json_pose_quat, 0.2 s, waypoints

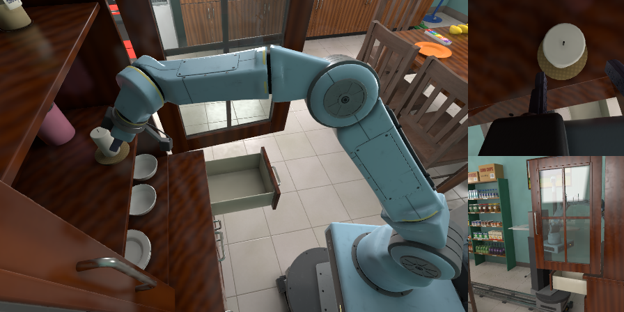R 764 -127 1157, 62 11 -78, 18 -98 0, 72. Base. Camera 455 183 1542, 6 -61 -79, -100 -9 -1
{"arm": {"position": [0.764, -0.127, 1.157], "rotation": [0.029, -0.939, -0.086, -0.332], "gripper": 0.072}, "base": [0.000, 0.000, 0.000]}

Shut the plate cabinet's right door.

{"arm": {"position": [0.717, -0.143, 1.161], "rotation": [0.030, -0.939, -0.086, -0.332]}}
